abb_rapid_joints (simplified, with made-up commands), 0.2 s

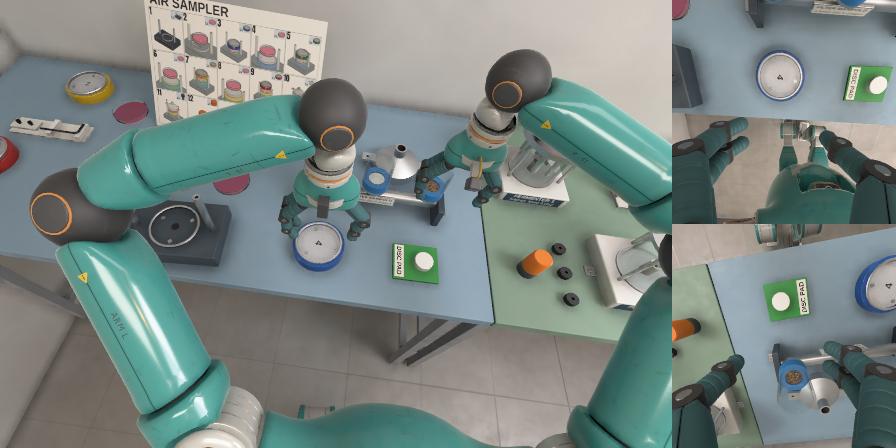R joints 163 53 -96 78 -55 100 155, 532 -76 179, 0 -1 -100, 11 99 -1, 87, tips 0 -53 146, 12 51 147, -12 51 147. L joints 159 72 -79 107 -52 106 -15, 417 142 187, 0 0 -100, 0 -100 0, 77, tips 0 48 145, 12 -47 146, -12 -47 146. Torso joints 237. Base. Camera 146 123 658, 52 0 -86, 12 -99 7
T_ROB_R: MoveAbsJ [162.5,52.8,-95.7,78.2,-55.1,100.2,155.0], v10, fine, tool0;
T_ROB_R: g_MoveTo 86.7;
T_ROB_R: Set_thumb [0.0,-52.8,145.6];
T_ROB_R: Set_index [11.5,51.0,146.9];
T_ROB_R: Set_middle [-11.5,51.0,146.9];
T_ROB_L: MoveAbsJ [159.3,71.9,-78.9,107.0,-51.6,105.9,-14.8], v10, fine, tool0;
T_ROB_L: g_MoveTo 77.4;
T_ROB_L: Set_thumb [0.0,47.8,145.2];
T_ROB_L: Set_index [11.5,-46.7,146.5];
T_ROB_L: Set_middle [-11.5,-46.7,146.5];
Set_torso [237.3];
Set_base [0.0,0.0,0.0];

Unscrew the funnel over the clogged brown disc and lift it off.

T_ROB_R: MoveAbsJ [162.8,53.0,-95.6,78.7,-55.0,100.3,155.4], v300, fine, tool0;
T_ROB_R: g_MoveTo 87.0;
T_ROB_R: Set_thumb [0.0,-52.2,145.4];
T_ROB_R: Set_index [11.5,51.4,146.8];
T_ROB_R: Set_middle [-11.5,51.4,146.8];
T_ROB_L: MoveAbsJ [159.6,72.1,-78.8,107.4,-51.4,105.9,-14.6], v300, fine, tool0;
T_ROB_L: g_MoveTo 77.7;
T_ROB_L: Set_thumb [0.0,47.9,145.1];
T_ROB_L: Set_index [11.5,-47.1,146.5];
T_ROB_L: Set_middle [-11.5,-47.1,146.5];
Set_base [45.3,-8.6,0.7];
